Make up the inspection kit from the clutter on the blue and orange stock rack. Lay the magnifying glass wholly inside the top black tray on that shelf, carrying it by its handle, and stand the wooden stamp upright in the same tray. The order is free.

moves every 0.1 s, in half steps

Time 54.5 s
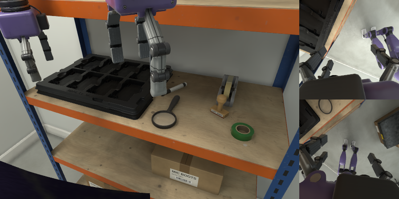C534 R495542329500600500535500406128e514494248 L416565385500600500535500406128e335525391

L500500500500500500460
L504512496498498492460
L510530492495494482460
L518544493489492474500
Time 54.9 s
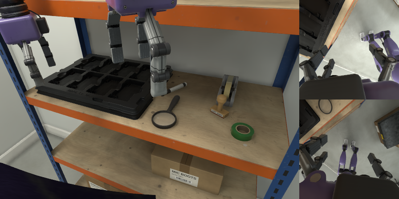C534 R495542329500600500535500406128e514494248 L418569384509600497538494408113e332528389

L526552497487490470460
L536552501487488468460
L546550504487486466463
L556546504487486466500
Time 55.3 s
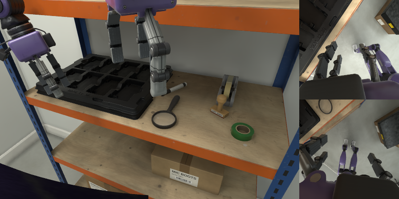C534 R495542329500600500535500406128e514494248 L427581384533594489542475413060e325540382

L562542502489486466500
L568538498491486468500
L572534496491486468500
L576530493491484470500
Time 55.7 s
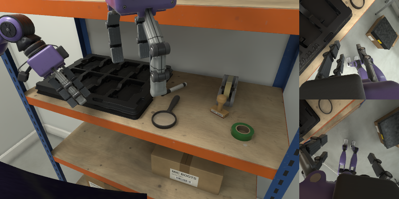C534 R495542329500600500535500406128e514494248 L440588384553584487543460419050e325552381

L580524491491484472500
L582516489491486474500
L584512489491488478500
L584508487489488482500
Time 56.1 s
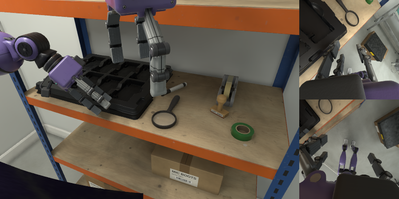C534 R495542329500600500535500406128e514494248 L460593381570570487542445428050e332561384

L586504487488488486500
L586500489488490490500
L588498491486492494500
L586500495486492498500
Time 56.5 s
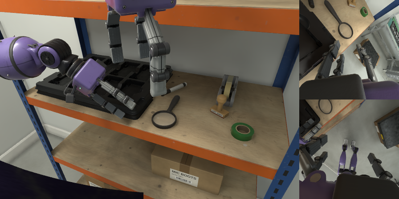C534 R495542329500600500535500406128e514494248 L477593379575564486542436435050e347565394

L582502499488490504500
L578502505490490510500
L574502512490490514500
L567504520491488518500
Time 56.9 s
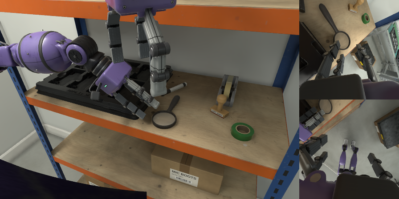C534 R495542329500600500535500406128e514494248 L496594380571569485552434446050e367561404

L561506528495488522500
L553504532497488526500
L545504538497488528500
L537504539499486530500
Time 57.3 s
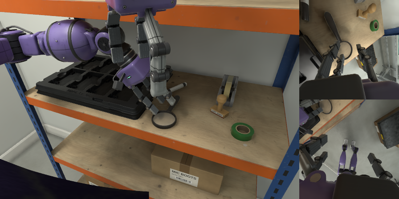C534 R495542329500600500535500406128e514494248 L507596388557581489569445453050e387555409

L531506539501486532500
L527506539503486532500
L525508537505488532500
L521508535509488532500
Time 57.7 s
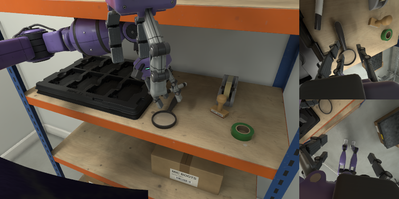C534 R495542329500600500535500406128e514494248 L512597395539592494583462459050e405554410

L519510533509486534500
L517512531509486532500
L513512526511488530500
L509512520511490528500
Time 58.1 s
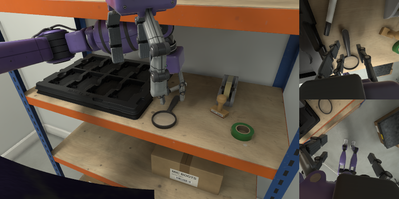C534 R495542329500600500535500406128e514494248 L516600402512599504594490466050e424555406

L507510516511492524500
L504506512508494514500
hold
hold
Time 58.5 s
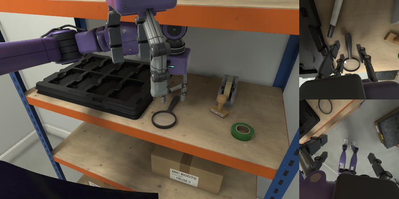C534 R495542329500600500535500406128e514494248 L516601404503600508595500469050e432554403

hold
L502504500
L502514502
L500524502
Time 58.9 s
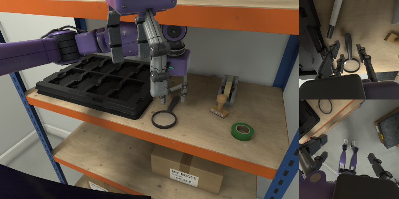C534 R495542329500600500535500406128e514494248 L517603404503600508595500469050e432555403

L498526502
L500522500
L502514500
L500508500
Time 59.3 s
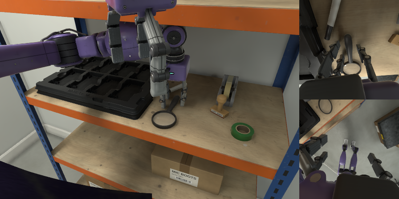C534 R495542329500600500535500406128e514494248 L517607405503600508595499469050e431557403

L500504500
hold
hold
L500500500500502502460
L500500500500502502460
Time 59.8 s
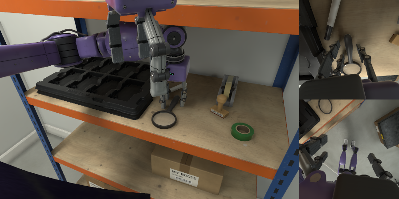C534 R495542329500600500535500406128e514494248 L517607405503600508595500469050e431557403

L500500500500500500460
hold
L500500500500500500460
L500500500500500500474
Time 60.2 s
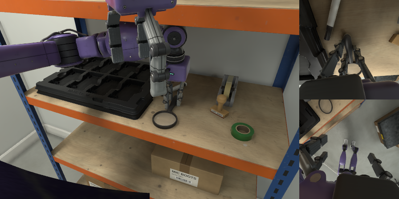C534 R495542329500600500535500406128e514494248 L517607405503600508595500469024e431557403

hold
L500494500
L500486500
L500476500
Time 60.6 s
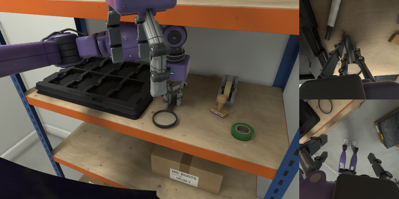C534 R495542329500600500535500406128e514494248 L517606405503600509595500469023e431557403

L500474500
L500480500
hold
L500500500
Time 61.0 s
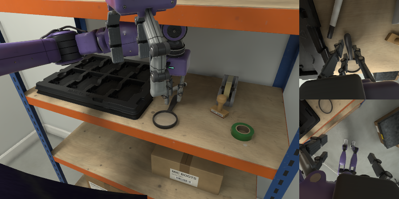C534 R495542329500600500535500406128e514494248 L517602405503600508595500469024e432555403

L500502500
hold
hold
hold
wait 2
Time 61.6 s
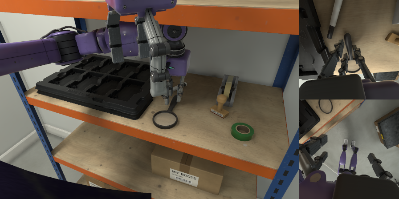C534 R495542329500600500535500406128e514494248 L517602405503600508595500469021e432555403

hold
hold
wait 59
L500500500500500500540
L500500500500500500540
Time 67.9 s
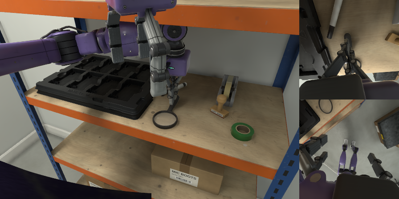C534 R495542329500600500535500406128e514494248 L517602405503600508595500469000e432555403

L500500500500500500540
L500500500500500500540
L500500500500500500540
L500500500500500500540
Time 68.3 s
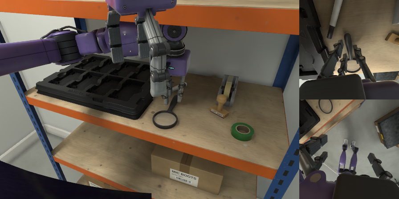C534 R495542329500600500535500406128e514494248 L517602405503600508595500469038e432555403

L500500500500500500522
hold
hold
L500504500500498500500
L500512502500494500500
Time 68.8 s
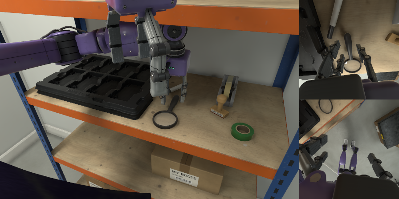C534 R495542329500600500535500406128e514494248 L517603405503600508595500469050e432555403

L500518502500492500500
L500520500
L500516500
L500512500
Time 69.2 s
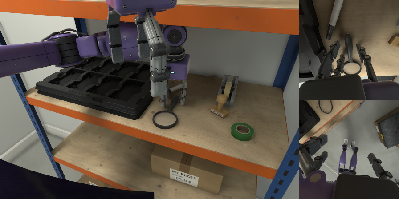C534 R495542329500600500535500406128e514494248 L516606405502600508596500473050e432557403

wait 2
L500500500500500500460
L500500500500500500460
L500500500500500500460
hold
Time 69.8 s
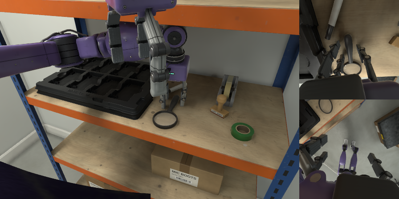C534 R495542329500600500535500406128e514494248 L517607405503600509596500473050e431557403

hold
L500500500500500500460
L500500500500500500472
hold
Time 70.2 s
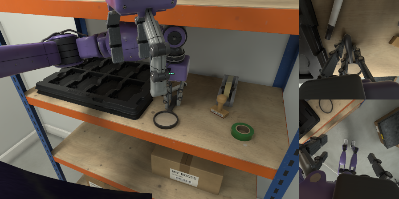C534 R495542329500600500535500406128e514494248 L517607405502600508596500473023e431557403

hold
L500494500
L500486500
L500476500
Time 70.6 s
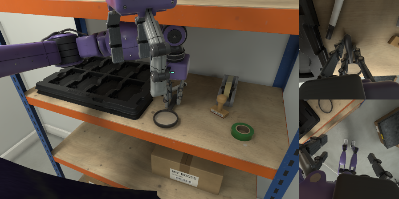C534 R495542329500600500535500406128e514494248 L516605405503600509596500473023e432557403

L500474500
L502482500
L502492500
L500498500
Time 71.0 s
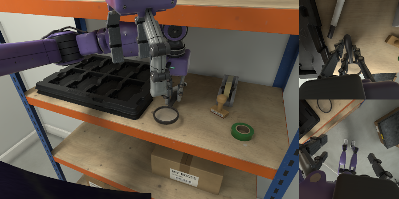C534 R495542329500600500535500406128e514494248 L517602405503600509596500473023e432555403

hold
L500500500498502500500
L504498496494508496500
L506496494490514494500
L506492492488518494500
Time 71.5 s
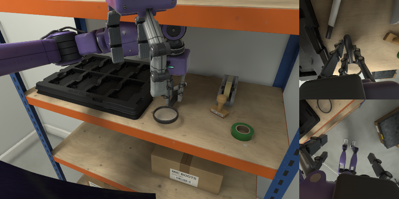C534 R495542329500600500535500406128e514494248 L517602404505600505594496467023e431556403

L506492492488522492500
L506490490488526492500e486496506
L504490490488528492500e488494506
L506490490488530490500e492498504
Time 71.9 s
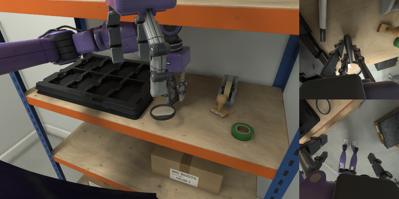C534 R495542329500600500535500406128e514494248 L519600402511599496587488453023e429555404

L506492490490532490500e490500504
L506492490494532490500
L506492490496532488500
L508494492498534488500
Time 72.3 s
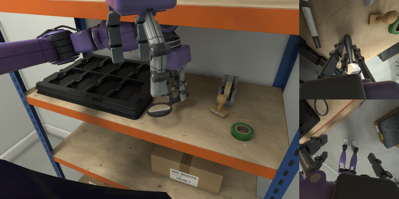C534 R495542329500600500535500406128e514494248 L520598400518597486570478432023e427555405

L508496494500534488500
L510496492504534488500
L512496494506532488500
L514496494510532488500
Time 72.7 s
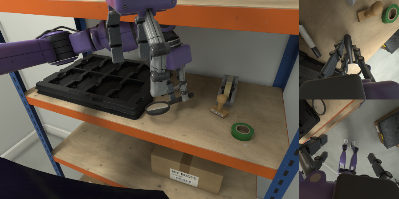C534 R495542329500600500535500406128e514494248 L523598399523596484548475416023e426556405

L514496496512532486500
L514498496514530488500
L514498500518528489500
L514498502520528491500
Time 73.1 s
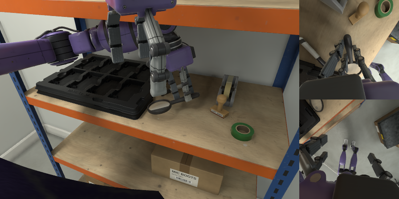C534 R495542329500600500535500406128e514494248 L526597398528595489524482405023e426556405

L514496504522528491500
L518494507524524491500
L520490507526522489500
L524488507528520487500
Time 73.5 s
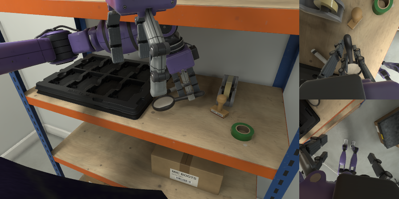C534 R495542329500600500535500406128e514494248 L530596399534594501504499400023e426555405

L526486507528516487500
L526484509528514487500
L526486511526512487500
L524488513526510487500
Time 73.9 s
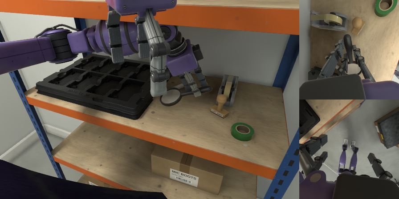C534 R495542329500600500535500406128e514494248 L535593402545588516494521402023e426554405

L522490515526506487500
L518492515526504489500
L513490516524504491500
L509490516520502495500
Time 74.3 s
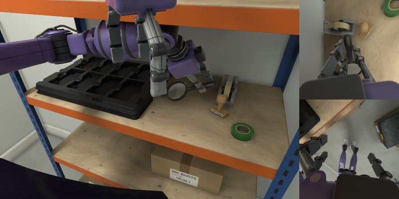C534 R495542329500600500535500406128e514494248 L540591405553579531492540409023e426555405

L504490514516502497500
hold
L500498502
hold
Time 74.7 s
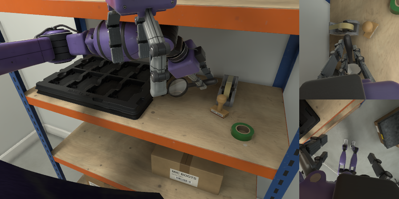C534 R495542329500600500535500406128e514494248 L540590407554576536492547412023e426554406

L500500500502500500500
hold
hold
hold
